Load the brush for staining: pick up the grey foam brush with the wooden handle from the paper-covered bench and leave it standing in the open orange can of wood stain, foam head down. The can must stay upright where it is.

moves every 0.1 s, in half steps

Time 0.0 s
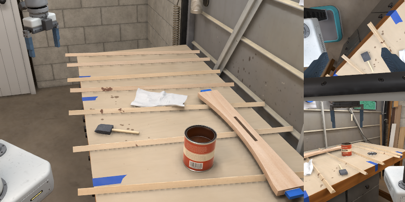C530 R399605523499600500551500586110e375537434

R500500500500500500460
R516514496501498502460
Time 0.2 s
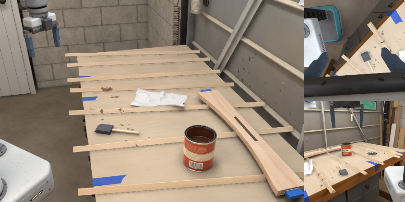C530 R400605523499600500550500586108e375537434

R538538490501494502460
R557558485502490504460
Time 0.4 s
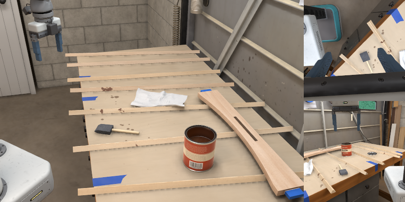C530 R405610522498600501548501588090e376537434

R568566484502490504460
R570570483502490504460
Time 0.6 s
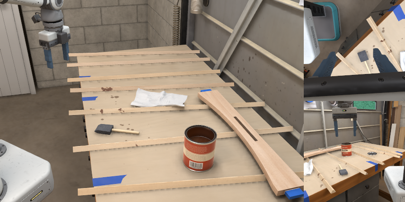C530 R413618520496600501544501590072e379537436

R570572483502488504464
R569570481502488504500
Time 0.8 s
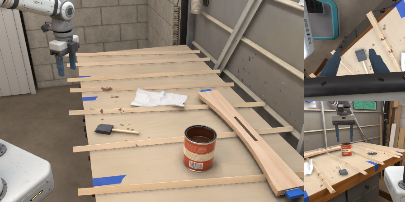C530 R420626518494600502540501592054e382538438

R569570481502490504500
R569570481500490504500
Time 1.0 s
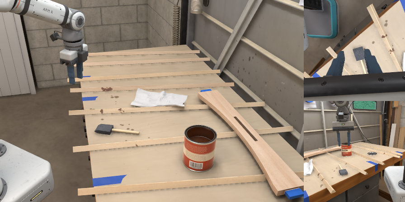C530 R428633517492600502537501593040e386539441

R570570483500488504500
R570570483502488504500
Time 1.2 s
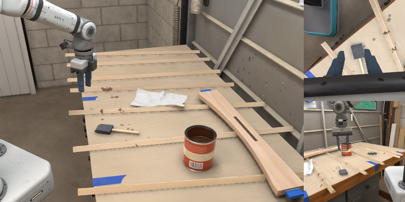C530 R436641515490600502532502595040e391542445

R569570481502490504500
R569570481503490505500
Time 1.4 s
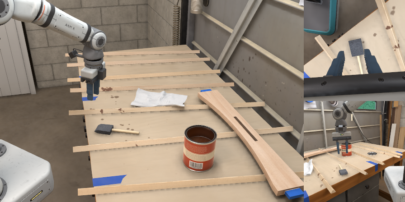C530 R443649513488599502529501596040e397544448

R572570482503488505500
R572568484502488504500
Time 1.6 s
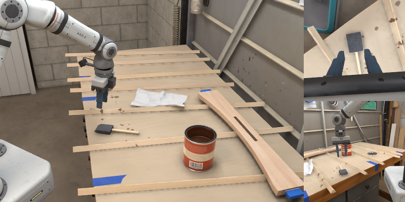C530 R451657511486599502524501597040e404548451

R570568483502488504500
R564562486502488504500
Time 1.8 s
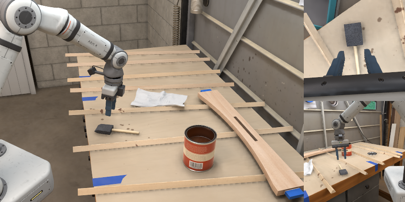C530 R459664510484599502520501598040e411552454

R556550487502488504500
R536532491
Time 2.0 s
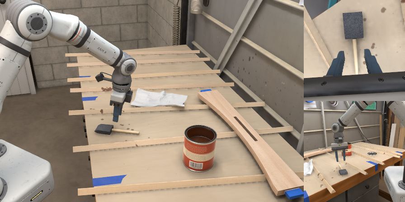C530 R465669509483598502516500599040e417557456

R513512495
R502500499
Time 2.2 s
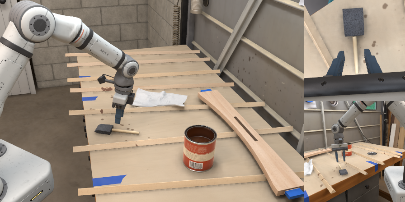C530 R465670508483598502515500599040e419558457

hold
R500500500500500500490
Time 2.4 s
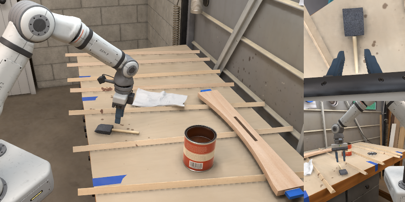C530 R465670508483599502515500599040e419558457

R517506498
R543518492
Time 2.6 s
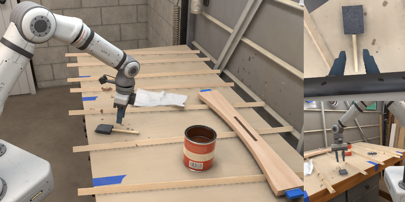C530 R468671508483599503515500599031e420559457

R560536490
R562548489500502500500
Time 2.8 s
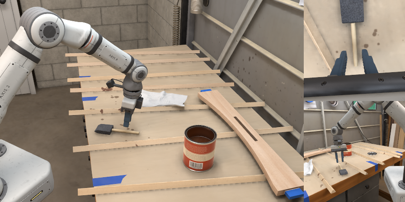C530 R475675507483598502516500599030e424563458

R547548492
R529544495502502499500
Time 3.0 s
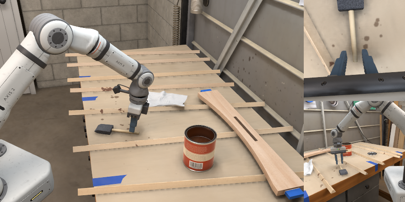C530 R480681507483598503516500599030e429567459

R513534498
R504524500
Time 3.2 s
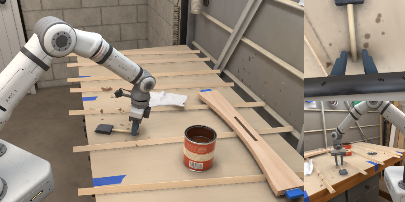C530 R481684506483598503517500599030e431570460

R502512499
hold
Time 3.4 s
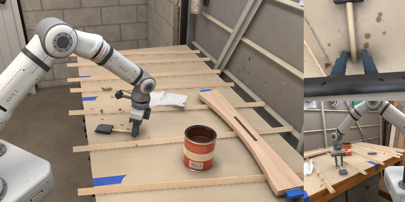C530 R481685506483598503517500599030e432570460

R499500498
hold
R498500501500500500470
hold
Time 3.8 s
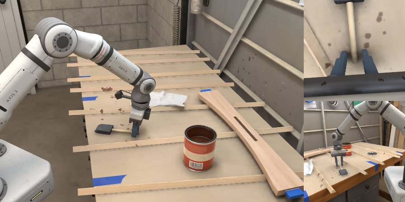C530 R481685506483598503517500599030e432570460

hold
hold
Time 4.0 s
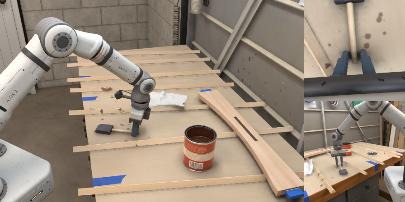C530 R480685506483598503517500599021e432570460

hold
hold
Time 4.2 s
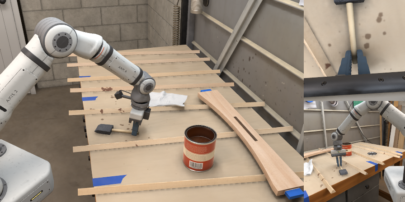C530 R480685506483598503517500599011e432570460

hold
hold
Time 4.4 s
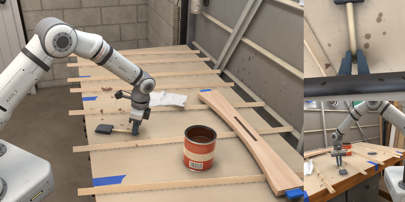C530 R480685506483598503517500599010e432570460

R505470497499500494500
R513436494496500488500
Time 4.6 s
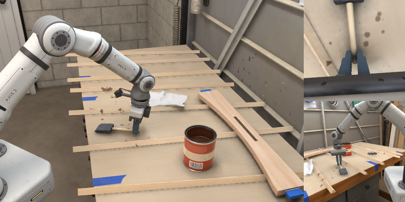C530 R481681506486599503517500599010e431569459

R521412487495500482500
R533404481496500479500
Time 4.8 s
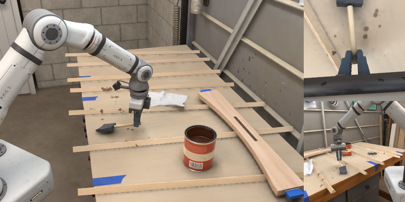C530 R484671505493600501517500599011e427564457

R546402475495500478500
R558402469495500476500
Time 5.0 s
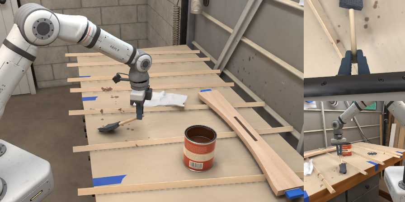C530 R488662502501600500517500599011e423559454

R569404463494500474500
R571410460495500476500
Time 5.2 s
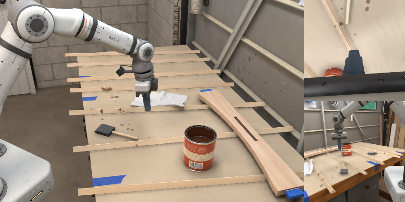C530 R496651498510599498517500599000e421556450

R554436469496502479500
R528470484
